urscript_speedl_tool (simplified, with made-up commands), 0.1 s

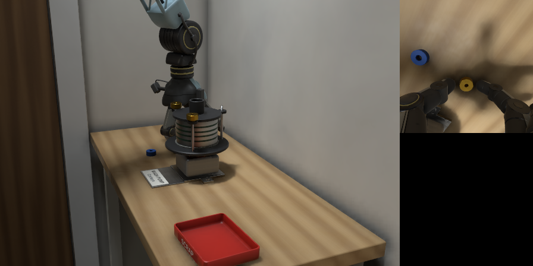R -41 384 1117, 2 100 3, 62 -3 79, 37, tips 0 -32 176, 30 124 158, 0 28 178, -30 124 158. Camera 409, 0 31 95, 100 0 0

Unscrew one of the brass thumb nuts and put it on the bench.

speedl(in_tool([0.000, -0.009, -0.151, 0.00, 0.00, 0.00]), a=5)
rq_move(191)
set_thumb([0.000, 0.000, 0.000])
set_index([0.000, 0.000, 0.000])
set_middle([0.000, 0.000, 0.000])
set_ring([0.000, 0.000, 0.000])
